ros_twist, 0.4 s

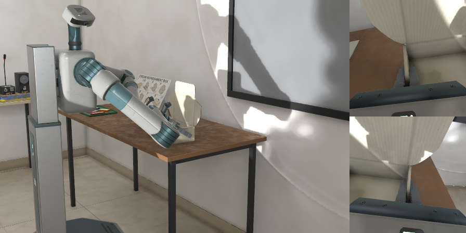R 613 -130 38, 83 6 -56, 7 -100 0, 9. L 588 109 24, 77 5 -64, 8 -100 1, 9. Base. Camera -463 -2239 652, 42 88 -21, 90 -43 0

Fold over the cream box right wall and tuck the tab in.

right_twist: {linear: {x: -0.002, y: 0.001, z: -0.038}, angular: {x: 0.01, y: -0.01, z: 0.00}}
right_gripper: {position: 0.009}
left_twist: {linear: {x: -0.001, y: 0.000, z: 0.001}, angular: {x: 0.00, y: 0.00, z: 0.00}}
left_gripper: {position: 0.000}
cmd_vel: {linear: {x: 0.000, y: 0.000}, angular: {z: 0.000}}
